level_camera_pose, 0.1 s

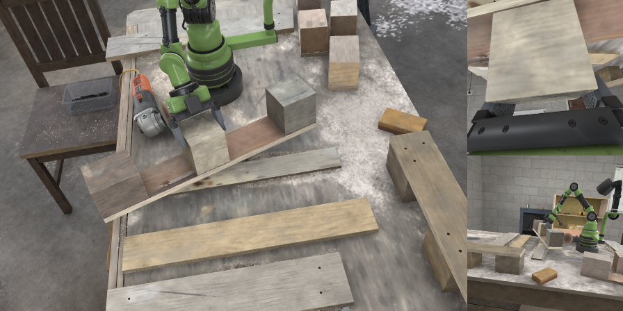R -172 757 765, 24 83 -50, 89 2 46, 89. Camera 921, -9 74 67, 99 13 0
R457689441524583450589502546089

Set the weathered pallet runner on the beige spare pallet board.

R462688427523583449590502544079
